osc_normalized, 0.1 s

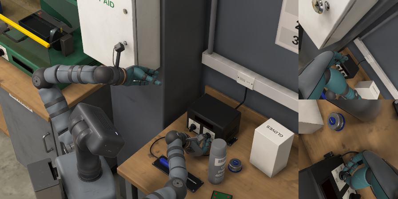R 590 196 45, 78 58 -22, 12 -48 -87, 5, tips 15 38 123, 23 57 125, 5 58 125, -10 42 56, -22 42 51. L 386 227 414, 84 -41 -34, -27 -88 39, 96, tips 15 12 123, 21 -106 124, 4 -106 125, -13 -107 122, -28 -104 102. Camera -157 -1018 1549, 28 68 -67, 92 -39 -2

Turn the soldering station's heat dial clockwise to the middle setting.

[0.000, 0.000, 0.000, 0.000, 0.000, 0.000, 0.81, -0.001, -0.012, 0.000, -0.001, 0.013, 0.000, -0.001, 0.012, 0.002, 0.000, 0.000, 0.000, 0.000, 0.000, 0.000, 0.000, 0.000, 0.000, 0.000, 0.000, 0.000, -1.00, 0.000, 0.000, 0.000, 0.000, 0.000, 0.000, 0.000, 0.000, 0.000, 0.000, 0.000, 0.000, 0.000, 0.000, 0.000]
